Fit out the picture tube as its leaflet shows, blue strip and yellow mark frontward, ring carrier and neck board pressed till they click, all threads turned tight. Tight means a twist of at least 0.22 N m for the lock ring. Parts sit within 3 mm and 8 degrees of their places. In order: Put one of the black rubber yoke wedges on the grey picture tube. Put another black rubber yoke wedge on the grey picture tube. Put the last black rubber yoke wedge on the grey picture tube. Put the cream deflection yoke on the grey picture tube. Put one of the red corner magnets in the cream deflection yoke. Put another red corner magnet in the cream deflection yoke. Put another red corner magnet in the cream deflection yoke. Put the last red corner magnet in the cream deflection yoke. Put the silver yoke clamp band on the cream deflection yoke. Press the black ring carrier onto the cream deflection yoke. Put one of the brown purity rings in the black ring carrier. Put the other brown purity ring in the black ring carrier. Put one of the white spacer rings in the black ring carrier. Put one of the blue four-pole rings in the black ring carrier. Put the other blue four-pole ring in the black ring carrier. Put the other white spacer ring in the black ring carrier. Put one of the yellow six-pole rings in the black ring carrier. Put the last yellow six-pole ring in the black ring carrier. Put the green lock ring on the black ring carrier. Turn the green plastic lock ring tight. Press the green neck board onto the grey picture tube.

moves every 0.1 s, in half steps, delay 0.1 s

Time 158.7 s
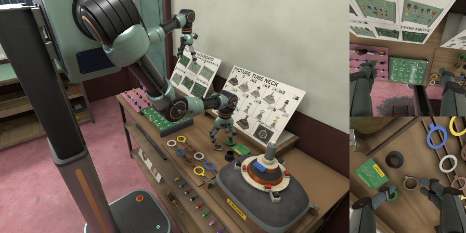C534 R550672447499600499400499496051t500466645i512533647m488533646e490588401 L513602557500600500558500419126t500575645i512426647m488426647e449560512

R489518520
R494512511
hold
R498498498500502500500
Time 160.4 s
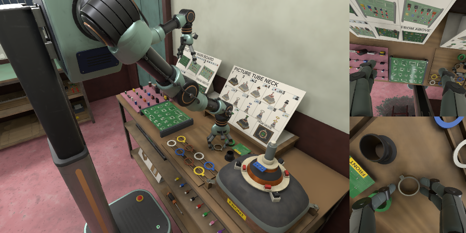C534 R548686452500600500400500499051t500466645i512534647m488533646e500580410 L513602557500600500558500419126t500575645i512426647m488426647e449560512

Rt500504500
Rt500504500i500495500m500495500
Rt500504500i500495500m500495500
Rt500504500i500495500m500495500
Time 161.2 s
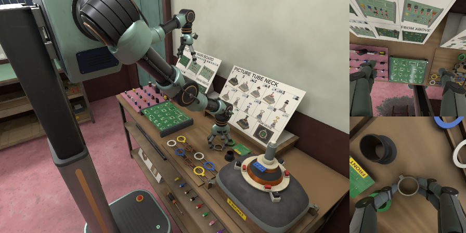C534 R548685452499600500400499499041t500470645i512528647m488528647e500580410 L513602557500600500558500419126t500575645i512426647m488426647e449560512

Rt500510498i500493498m500492498
hold
Ri500493498
hold
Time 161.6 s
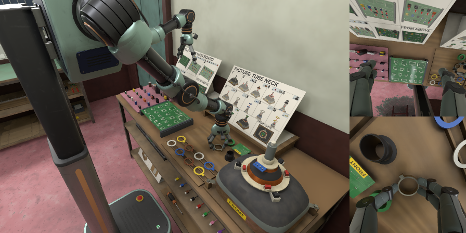C534 R548686452500600500400500499038t500472645i512527646m488527646e500580410 L513602557500600500558500419126t500575645i512426647m488426647e449560512

hold
Rt500509498
hold
R493494497
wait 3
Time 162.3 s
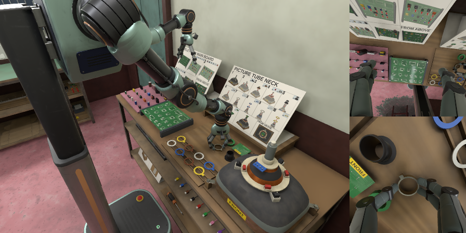C534 R548685452500600500400500499038t500472645i512527646m488527646e498581409 L513602557500600500558500419126t500575645i512426647m488426647e449560512

R498482498
R497466496
R499456494
R500452490
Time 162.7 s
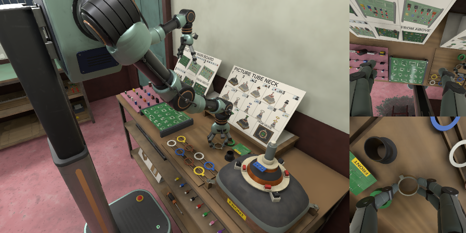C534 R548681452500600500400500499038t500472645i512527646m488527646e493585406 L513602557500600500558500419126t500575645i512426647m488426647e449560512

R508446472
R515438455
R523428440500498500500
R526422433
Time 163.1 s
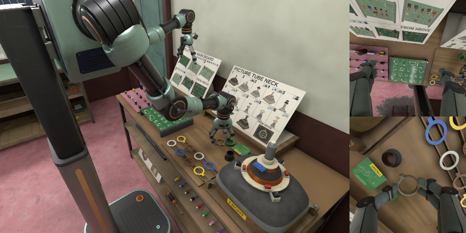C534 R550671447500600500400500499038t500472645i512527646m488527646e489589400 L513602557500600500558500419126t500575645i512426647m488426647e449560512

R527420429
R527420429
R528420431500498500500
R528420433
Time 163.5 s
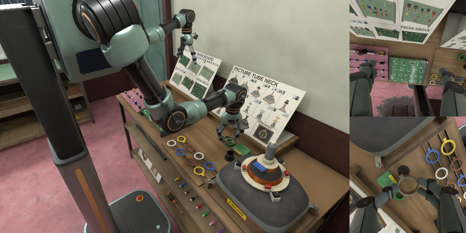C534 R555655433500600500400500498038t500472645i512527646m488527646e489592388 L513602557500600500558500419126t500575645i512426647m488426647e449560512

R526420435
R526420433
R524418431
R526416431498498500500
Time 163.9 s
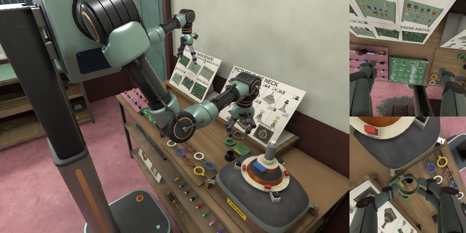C534 R561638419500600500400500497038t500472645i512527646m488527646e495591374 L513602557500600500558500419126t500575645i512426647m488426647e449560512

R524420433
R524418431500498502500
R521422430
R522422424
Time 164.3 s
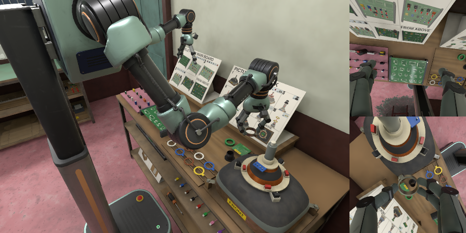C534 R567621405500600500400500496038t500472645i512527646m488527646e504584359 L513602557500600500558500419126t500575645i512426647m488426647e449560512

R519432418500498500500
R516440412
R513464415
R510488421
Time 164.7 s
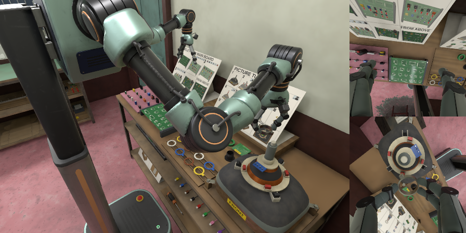C534 R572607388500600500400500495038t500472645i512527646m488527646e512570339 L513602557500600500558500419126t500575645i512426647m488426647e449560512

R504514449
R499534478
R497556494
R498566500
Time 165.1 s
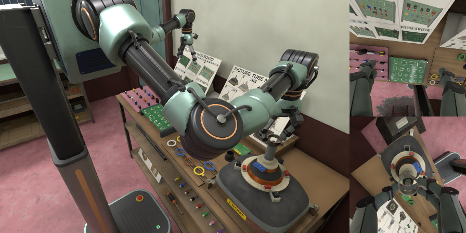C534 R573609376500600500400500495038t500472645i512527646m488527646e511561328 L513602557500600500558500419126t500575645i512426647m488426647e449560512

R496564503
R496550501
R496526499
R496508499
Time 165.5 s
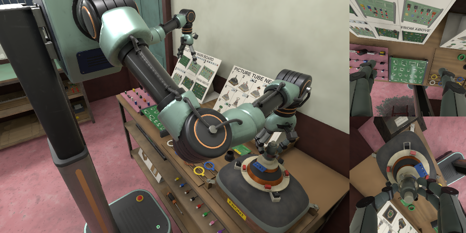C534 R573623376500600500400500495038t500472645i512527646m488527646e507568332 L513602557500600500558500419126t500575645i512426647m488426647e449560512

hold
hold
hold
hold
R498496502
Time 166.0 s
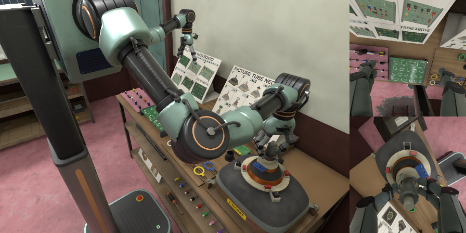C534 R573624376500600500400500495038t500472645i512527646m488527646e507569332 L513602557500600500558500419126t500575645i512426647m488426647e449560512

hold
hold
Ri500494500m500493499
hold
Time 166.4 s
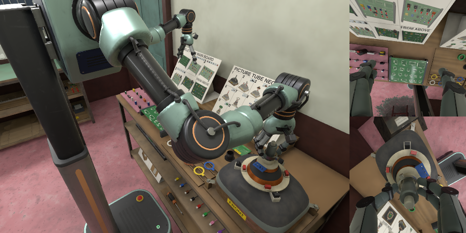C534 R573624377500600500400500495038t500472645i512527646m488527646e507569332 L513602557500600500558500419126t500575645i512426647m488426647e449560512

hold
R496504499
R493512497
R493520497
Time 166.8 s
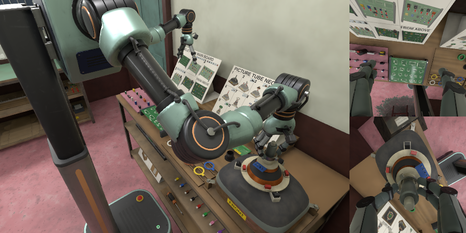C534 R573625376500600500400500495038t500473645i512528647m488527647e506569332 L513602557500600500558500419126t500575645i512426647m488426647e449560512

R496522499
R496520501
R498518500
hold
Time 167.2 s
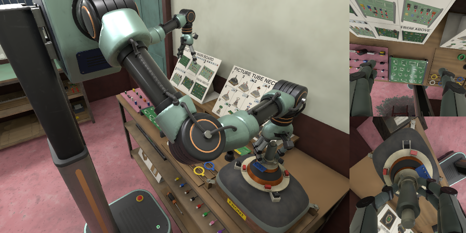C534 R573629376500600500400500495038t500472645i512528647m488527647e505571334 L513602557500600500558500419126t500575645i512426647m488426647e449560512

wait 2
Rt500507498i500495499m500494499
Rt500502500i500498500m500498500
Rt500499500i500501500m500501500
Rt500498500i500502500m500502500
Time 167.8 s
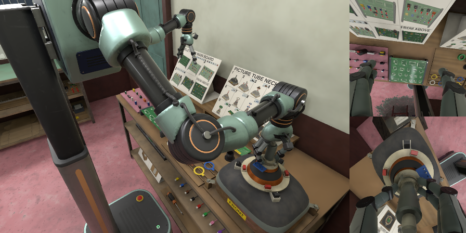C534 R573630376500600500400500495039t500471646i512528647m488527647e505572334 L513602557500600500558500419126t500575645i512426647m488426647e449560512

Rt500497500i500504500m500504500
Rt500496500i500505500m500504500
R496498501t500496500i500506500m500504500
Ri500505500
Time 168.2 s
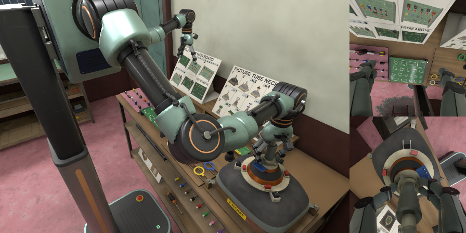C534 R573630376500600500400500495046t500468646i512531647m488531647e505572334 L513602557500600500558500419126t500575645i512426647m488426647e449560512

Ri500504499
hold
Ri500501500
Ri500499500
Ri500498500m500501500
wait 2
R498474498
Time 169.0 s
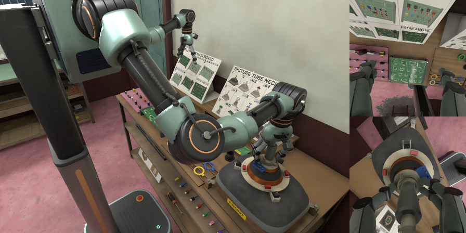C534 R573630376500600500400500495051t500466646i512534647m488533647e505572334 L513602557500600500558500419126t500575645i512426647m488426647e449560512

R498448498m500501499
R498422498
R496412503t500503500i500496500m500497500
R493430509i500498500m500497500
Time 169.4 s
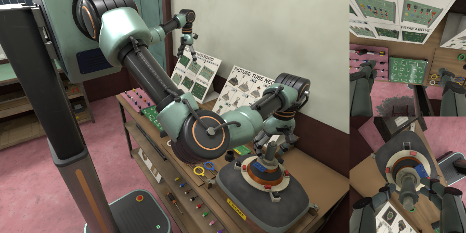C534 R573621376500600500400500495051t500466646i512534646m488534646e507567331 L513602557500600500558500419126t500575645i512426647m488426647e449560512

R491460520i500497500
R486496541t500503499i500498500
R483524559t500506498i500495499m500496499
R479548574t500499500i500499500m500499500
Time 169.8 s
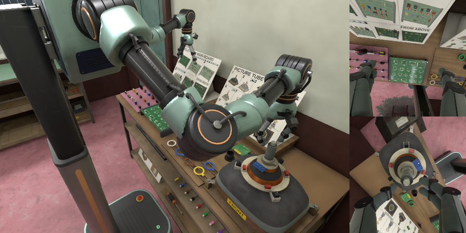C534 R572613381500600500400500495045t500469645i512531647m488531646e510566332 L513602557500600500558500419126t500575645i512426647m488426647e449560512

R478564578t500498501
R476572581
R476574581
R478576578500502498500
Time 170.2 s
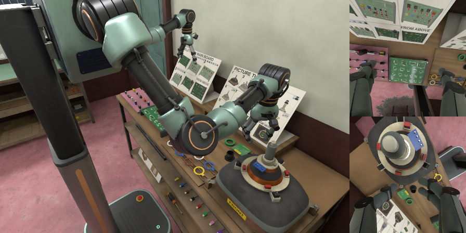C534 R568625397499600500400499495044t500469646i512530646m488530646e504582351 L513602557500600500558500419126t500575645i512426647m488426647e449560512

R478578576
R480578576
R479578574
R481582574
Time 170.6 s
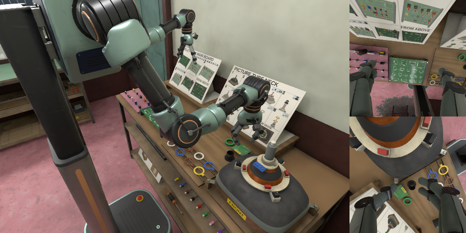C534 R564642413500600500400500496044t500469646i512530646m488530646e497590370 L513602557500600500558500419126t500575645i512426647m488426647e449560512

R482582568
R483586561
R482586553
R486574539502502498500
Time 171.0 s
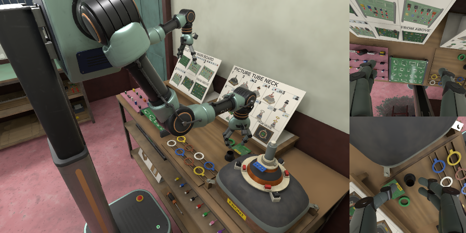C534 R560663429500600500400500496044t500469646i512530646m488530646e494590389 L513602557500600500558500419126t500575645i512426647m488426647e449560512

R492552524
R495528509
hold
R498498498500500500500
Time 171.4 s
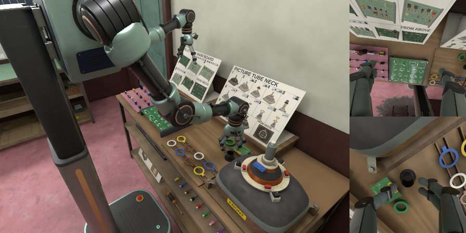C534 R559673434500600500400500496044t500469646i512530646m488530646e495589392 L513602557500600500558500419126t500575645i512426647m488426647e449560512

hold
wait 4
R499498496
hold
hold
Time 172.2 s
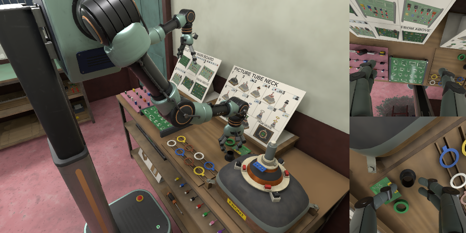C534 R559673434500600500400500496044t500469646i512530646m488530646e495589393 L513602557500600500558500419126t500575645i512426647m488426647e449560512

hold
R500520500
R500540502
R500542502
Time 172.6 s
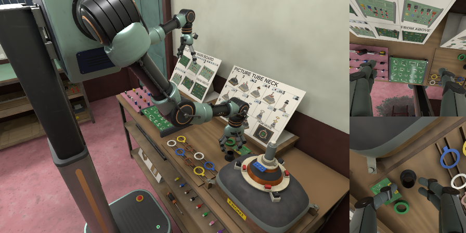C534 R559675434500600500400500496044t500469646i512530646m488530646e496588393 L513602557500600500558500419126t500575645i512426647m488426647e449560512

R498532500
R498516498
hold
hold
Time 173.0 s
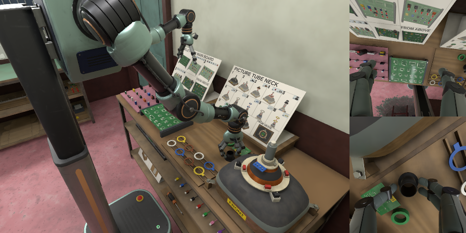C534 R559682434500600500400500496044t500469646i512530646m488530646e500586396 L513602557500600500558500419126t500575645i512426647m488426647e449560512

Rt500505500i500496500m500497500
Ri500495500m500496500
Rt500505500i500495500m500496500
Rt500505500i500495500m500496500
